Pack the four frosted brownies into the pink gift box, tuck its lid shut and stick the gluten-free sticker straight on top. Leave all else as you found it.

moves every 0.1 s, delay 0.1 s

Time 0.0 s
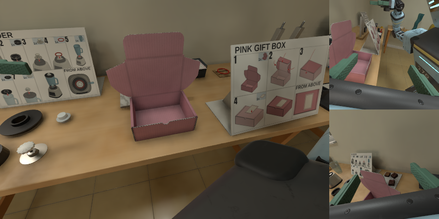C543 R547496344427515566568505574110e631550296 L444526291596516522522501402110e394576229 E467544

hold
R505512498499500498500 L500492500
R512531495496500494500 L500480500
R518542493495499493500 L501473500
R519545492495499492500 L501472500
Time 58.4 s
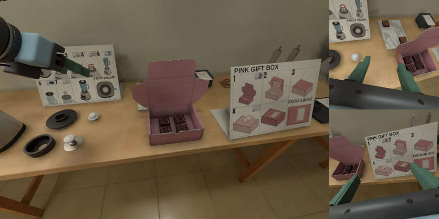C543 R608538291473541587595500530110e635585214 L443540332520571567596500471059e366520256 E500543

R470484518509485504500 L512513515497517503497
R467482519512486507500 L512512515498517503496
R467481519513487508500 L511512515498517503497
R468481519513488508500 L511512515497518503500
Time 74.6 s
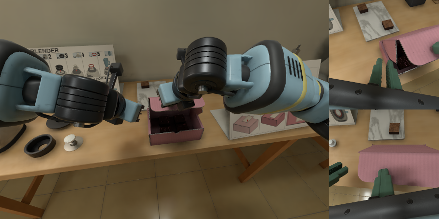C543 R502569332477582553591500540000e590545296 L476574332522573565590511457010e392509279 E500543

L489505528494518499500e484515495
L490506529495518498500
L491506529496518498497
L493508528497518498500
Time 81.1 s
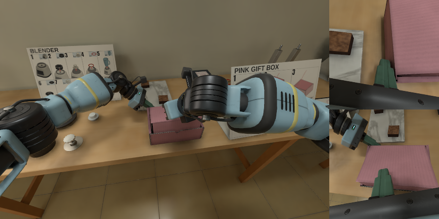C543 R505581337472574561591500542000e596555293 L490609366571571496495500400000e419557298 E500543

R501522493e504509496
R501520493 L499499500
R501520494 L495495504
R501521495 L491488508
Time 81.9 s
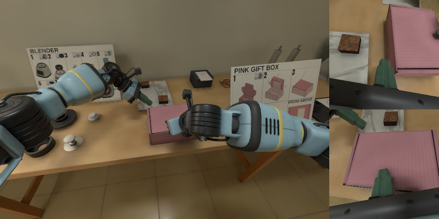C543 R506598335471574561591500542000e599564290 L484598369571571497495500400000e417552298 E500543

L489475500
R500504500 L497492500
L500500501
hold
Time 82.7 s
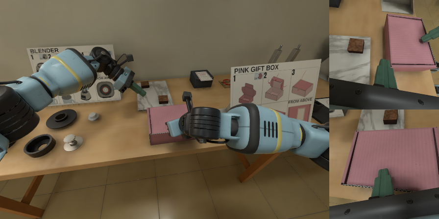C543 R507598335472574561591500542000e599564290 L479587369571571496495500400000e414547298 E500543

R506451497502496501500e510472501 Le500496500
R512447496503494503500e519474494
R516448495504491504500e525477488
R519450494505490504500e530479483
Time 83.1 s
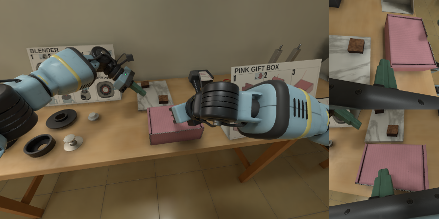C543 R509579334467572561588501547000e603554289 L479587369571571496495500400000e414545298 E500543

R520450493506489504500
R520449493506489504500
R519450493506490504500
R519450493506490504500
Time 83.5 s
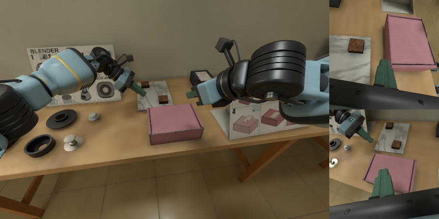C543 R518557332453564560580501561000e616546281 L479587369571571496495500400000e414546298 E500543

R518454494505490503500
R511472497503493502500
R504490499
hold
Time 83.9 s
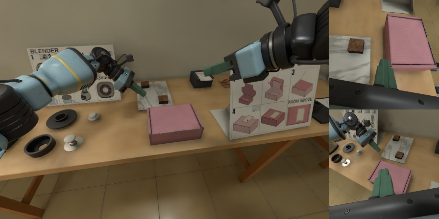C543 R525539329442558558571500571000e623541275 L479587369571571496495500400000e414546298 E500543

hold
hold
hold
B500499500
B501497501
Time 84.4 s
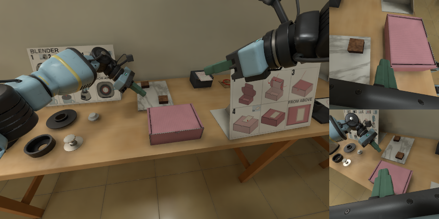C543 R525539329442557558570500571000e623541275 L479587369570571496495500400000e414546298 E500543

B502494503
B503490505
B504486506
B505483508
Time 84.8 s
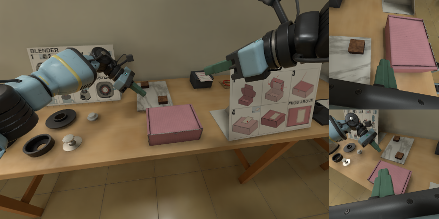C543 R525539329442558558571500571000e623541275 L479587369571571496495500400000e414546298 E500543

B506480509
B507477510
B507474511
B508472513
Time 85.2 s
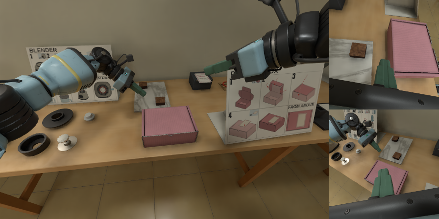C543 R525539329442558558571500571000e622541274 L479587369571571496495500400000e413546298 E500543

B509470514
B510467515
B510465515
B510464516
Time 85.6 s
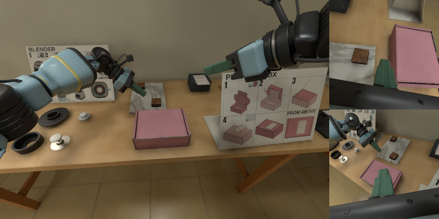C543 R525539329442558558571500571000e623541275 L479587369571571496495500400000e414546298 E500543

B511464517
B512463517
B512462517
B511461517
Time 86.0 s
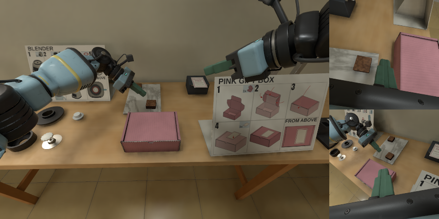C543 R525539329442558558571500571000e621541273 L479587369571571496495500400000e413546298 E500543

B511461517
B511462517
B511463517
B511464517
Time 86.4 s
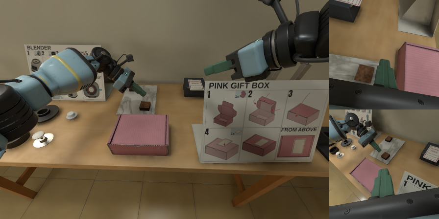C543 R525539329442557558571500571000e621541273 L479587369570571496495500400000e412546298 E500543

B511465516
B510467515
B509469514
R499500500 B509471513
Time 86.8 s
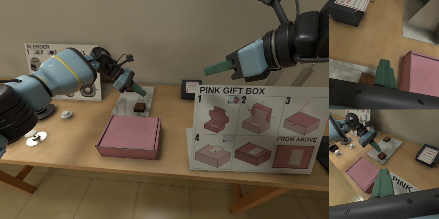C543 R525539329442557558571500571000e621541273 L479587369570571496495500400000e413546298 E500543

B508473512
B507476511
B506479510
B505482508
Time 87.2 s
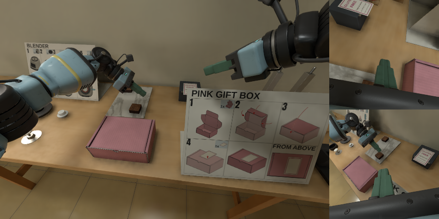C543 R525539329442557558571500571000e623541275 L479587369570571496495500400000e414546298 E500543

B504485506
B503488505
B503491504
B502495503
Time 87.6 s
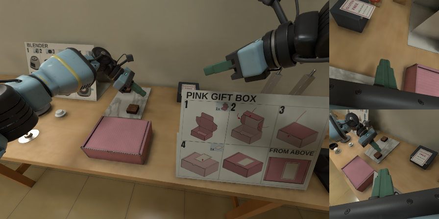C543 R525539329442557558570500571000e622541274 L479587369570571496495500400000e413546298 E500543

hold
hold
hold
hold
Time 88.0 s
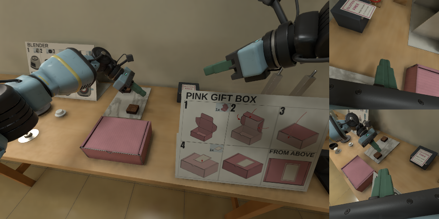C543 R525539329442558558570500571000e623541275 L479587369571571496495500400000e414546298 E500543

hold
hold
hold
L503500500495495497500
L507500501491490494500
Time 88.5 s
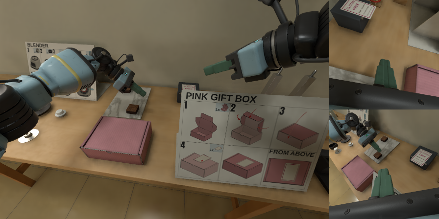C543 R525539329442557558571500571000e623541275 L479587369570571496495500400000e414546298 E500543

L509500502489488493500
L510500502489487492500
L511501502489487492500
L511501502489488493510
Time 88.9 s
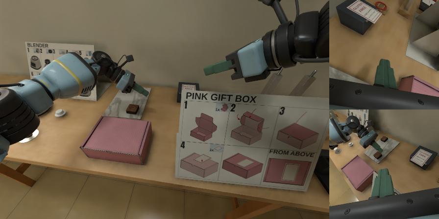C543 R525539329442557558571500571000e623541275 L483587370578563499511485402000e413548298 E500543

L511500502489488493507
L511500502489488493505
L510500502489487493500
L510500503489487492505
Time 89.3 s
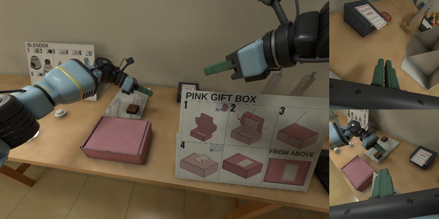C543 R525539329442557558571500571000e623541275 L487588370583556503524468408004e412551297 E500543

L509501503489488492500
L509501503489488493503
L510500503490488493500
L509501502490488493503
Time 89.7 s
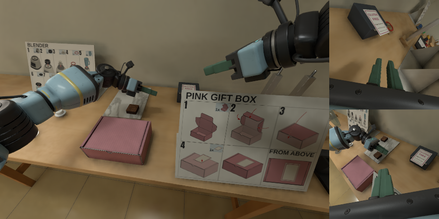C543 R525539329442557558571500571000e623541275 L492588372588547511537448423013e409554296 E500543

L509501502489487492500
L509500503489487492503
L509501503489488493500
L509501503489488493503
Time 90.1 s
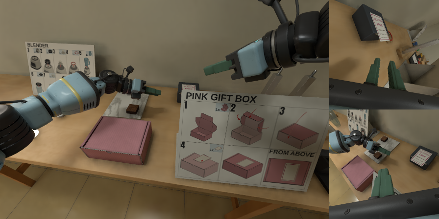C543 R525539329442557558570500571000e623541275 L496588373589539521544432441019e407557295 E500543

L509501503489488493500
L508501503489488493503
L508501503490487493500
L508501503490487493504
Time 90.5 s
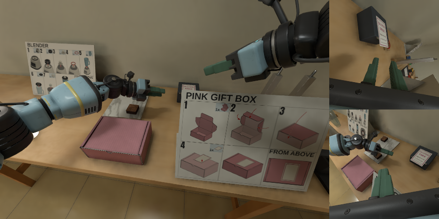C543 R525539329442557558571500571000e623541275 L500588374588535531545419462025e406557294 E500543

L508501503489488493500
L508501503489488492503
L508502503489488492500
L508502503489488493500
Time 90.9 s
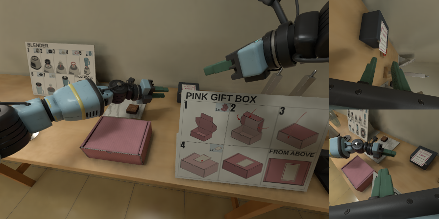C543 R525539329442557558571500571000e623541275 L503589375585531543541410485032e406556294 E500543

L509501504489487493500
L512502505489487493500
L516505508490488493500
L518506511491490494500
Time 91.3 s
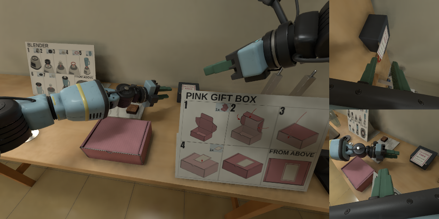C543 R525539329442557558571500571000e623541275 L507590377579530553531405507032e409552296 E500543

L512505508494494497500
L504501503498497499500
hold
hold
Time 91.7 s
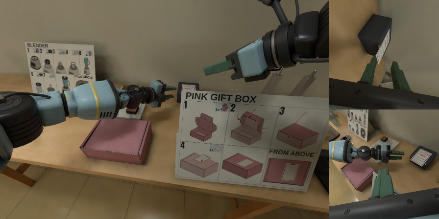C543 R525539329442557558571500571000e623541275 L513592380575531558524405519032e416550298 E500543

L509508504500501500500
L519516507500502500500
L524519506500503500500
L522516507
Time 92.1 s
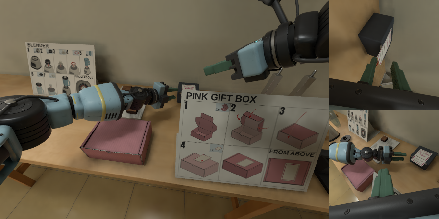C543 R525539329442558558571500571000e623541275 L515594381576531557524405519032e421554299 E500543

L519511508500501500500
L517506509
L515502510
L513501510
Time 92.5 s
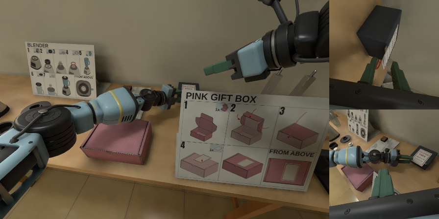C543 R525539329442558558571500571000e623541275 L525600385577531555525405518032e432561299 E500543

L508500506
hold
hold
L499500500500500500468
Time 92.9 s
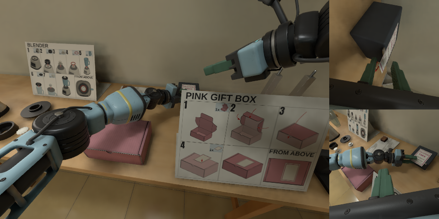C543 R525539329442557558571500571000e623541275 L529600387577531555525405518032e439562299 E500543

hold
L500500501
hold
hold
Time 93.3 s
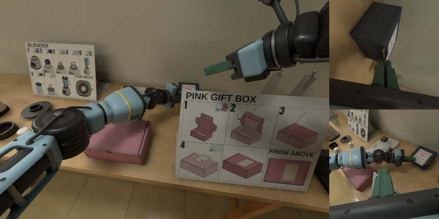C543 R525539329442557558571500571000e623541275 L529600388577531555525405518001e439562299 E500543

hold
L499495500
L499486499
L498475498
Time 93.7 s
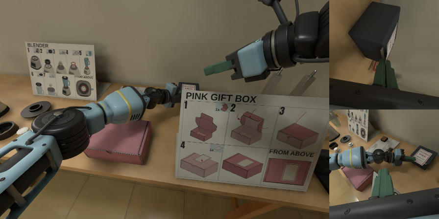C543 R525539329442558558571500571000e623541275 L529599387578530555524405518000e439562299 E500543

L496468496
L490463491
L483464483500500500500
L474474474501499499500
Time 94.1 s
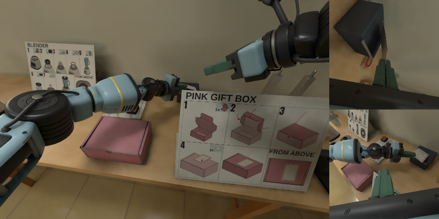C543 R525539329442557558570500571000e623541275 L527588386577531555525405518000e432549301 E500543

L469487468
L466496465
L465499465500500499500
L465500464
